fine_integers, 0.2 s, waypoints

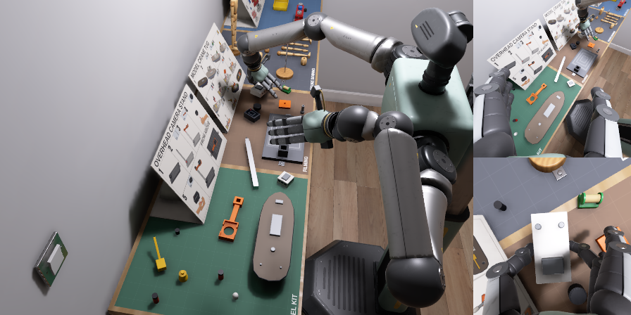R 561 -573 47, -21 -36 -91, -90 44 3, 49, tips 0 -35 144, 23 86 141, 0 32 146, -23 86 141. L 391 157 461, 48 -60 -64, -83 -55 -11, 126, tips 0 76 145, 23 -74 147, 0 -74 147, -23 -74 147. Base. Camera 413 994 1188, 11 -69 -72, -98 -17 1
56110,-57255,4689,14677,-23274,2772,4916,0,-3524,14442,2303,8603,14127,0,3162,14627,-2303,8603,14127,39069,15714,46075,22570,-12821,11309,12610,0,7575,14485,2303,-7409,14653,0,-7409,14653,-2303,-7409,14653,0,0,0

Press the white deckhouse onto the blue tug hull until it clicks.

55064,-51347,8689,18194,-21041,3470,3497,0,-709,13578,2303,8103,14427,0,-842,12945,-2303,8103,14427,39005,15774,46102,22566,-12821,11329,12610,0,7575,14485,2303,-7410,14652,0,-7410,14652,-2303,-7410,14652,5,-14,-2
